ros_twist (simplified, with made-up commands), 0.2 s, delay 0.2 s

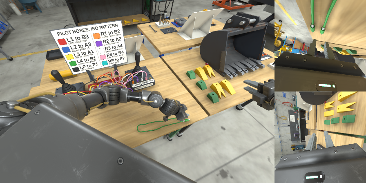R 634 -302 306, 83 35 -44, -20 -56 -81, 27. L 526 -120 61, 46 -58 -67, 78 62 0, 27. Base. Head 25 53. Camera 117 31 692, 54 26 -80, 42 -91 0

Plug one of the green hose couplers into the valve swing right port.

right_twist: {linear: {x: 0.000, y: 0.000, z: 0.000}, angular: {x: 0.00, y: 0.00, z: 0.00}}
right_gripper: {position: 0.027}
left_twist: {linear: {x: 0.004, y: 0.001, z: -0.096}, angular: {x: 0.00, y: 0.00, z: 0.04}}
left_gripper: {position: 0.027}
cmd_vel: {linear: {x: 0.000, y: 0.000}, angular: {z: 0.00}}
head: {pan: 0.00, tilt: 0.00}
